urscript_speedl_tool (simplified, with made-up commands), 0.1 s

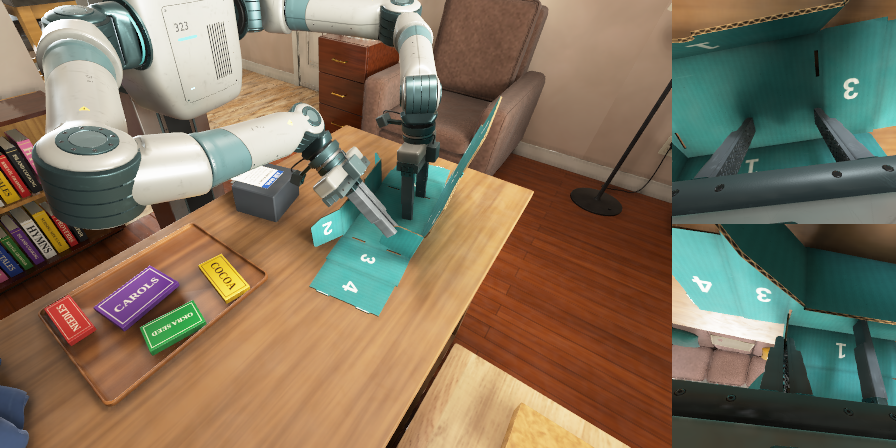R 116 455 513, 68 66 -32, 43 0 90, 3. L 200 506 666, 11 99 -6, 47 0 88, 90. Base. Camera 522, 1 66 76, 100 -2 0

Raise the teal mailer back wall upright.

right: speedl(in_tool([0.009, 0.000, 0.003, -0.01, -0.07, -0.02]), a=5)
right: rq_move(247)
left: speedl(in_tool([0.000, 0.000, 0.000, 0.00, 0.00, 0.00]), a=5)
left: rq_move(76)
set_base([0.000, 0.000, 0.00])
